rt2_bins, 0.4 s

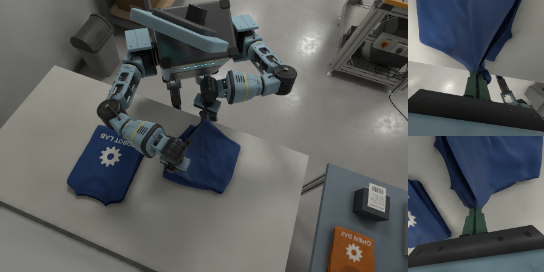R 598 -200 169, 0 -3 -100, 60 80 -2, 2. L 372 -11 170, -2 -1 -100, -61 -79 2, 3. Base. Camera 915 -196 1159, -40 14 -91, 24 97 4

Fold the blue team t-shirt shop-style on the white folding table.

0 143 148 154 126 131 127 255 141 145 153 125 129 129 255 128 128 128
